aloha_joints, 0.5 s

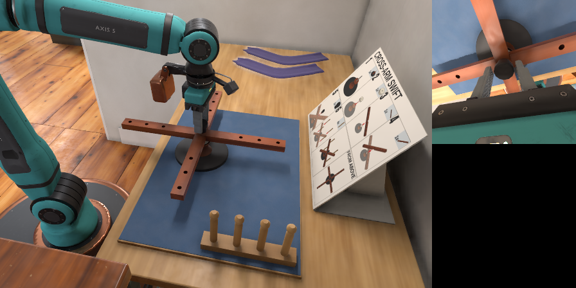R joints -6 -13 114 0 78 -162, 522 50 121, 0 1 -100, -21 -98 -1, 43. Camera 597 -616 609, -4 77 -64, 100 7 2
[-0.106, -0.219, 1.989, 0.006, 1.365, -2.825, 0.39]

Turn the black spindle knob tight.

[-0.111, -0.220, 1.988, -0.002, 1.367, -2.860, 0.22]
